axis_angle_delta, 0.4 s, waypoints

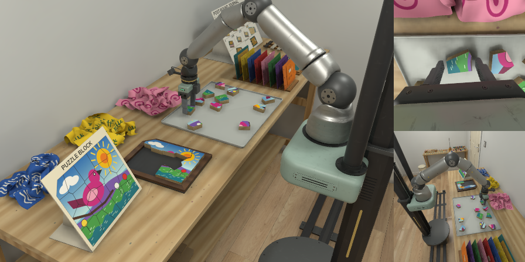R 630 -83 827, 0 0 -100, 8 -100 0, 65. Base. Camera -132 1209 1651, 41 -74 -53, -87 -49 1

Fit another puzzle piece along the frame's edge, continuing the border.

position: 0.0 0.0 0.0; gripper: 4.3
base: 0.0 0.1 0.0
